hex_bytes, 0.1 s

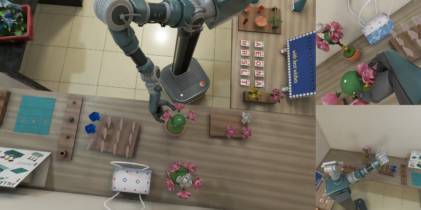R 45 974 174, 73 56 -40, -64 35 -68, 42, tips 15 8 124, 15 86 125, 7 44 75, -10 40 66, -21 39 60. Base. Camera 1238, 0 97 22, 100 0 0

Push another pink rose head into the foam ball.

7F88017E98008008008E08027F9811800800800800800800800800800800800800800800800
